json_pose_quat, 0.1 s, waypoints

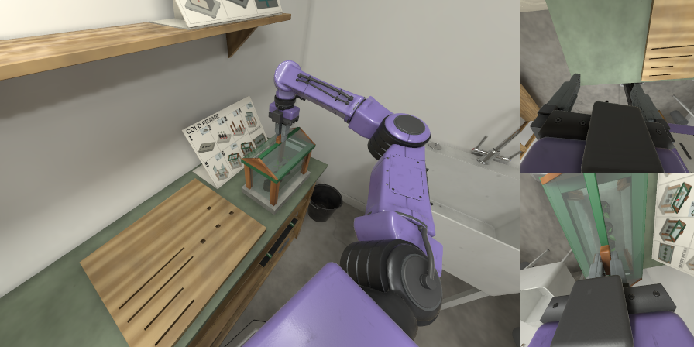R 539 -467 277, 0 0 -100, 98 22 0, 16. L 401 440 380, 0 0 -100, 0 -100 0, 94. Base. Head -37 46. Camera 115 -49 685, 56 -42 -72, -60 -80 0
{"right": {"position": [0.539, -0.467, 0.277], "rotation": [0.001, -0.626, -0.780, -0.001], "gripper": 0.016}, "left": {"position": [0.401, 0.440, 0.380], "rotation": [0.000, -1.000, 0.000, 0.000], "gripper": 0.094}, "base": [0.000, 0.000, 0.000], "head": [-0.644, 0.800]}

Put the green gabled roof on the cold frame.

{"right": {"position": [0.538, -0.467, 0.273], "gripper": 0.000}, "left": {"position": [0.401, 0.441, 0.380]}}
